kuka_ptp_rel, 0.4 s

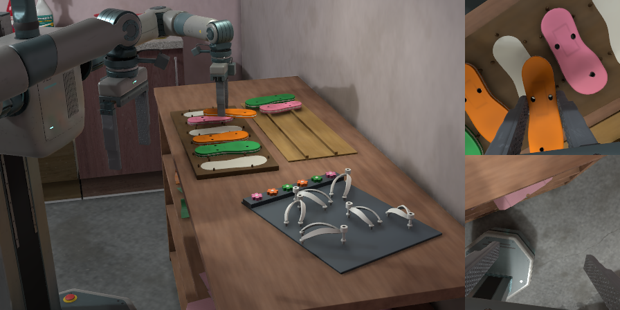R joints 120 56 -96 120 -66 98 -116, 473 -291 250, 0 0 -100, 0 -100 0, 128. L joints 112 87 -109 125 -88 92 45, 410 488 80, 0 0 -100, -12 99 0, 42. Torso joints 623. Base. Camera 1076 -1412 753, -29 88 -38, 95 31 -3

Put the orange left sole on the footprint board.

L: PTP_REL {A1 -2.98, A2 1.41, A3 0.20, A4 6.75, A5 -1.77, A6 -2.07, A7 23.65}
L: GRIP(38.8)
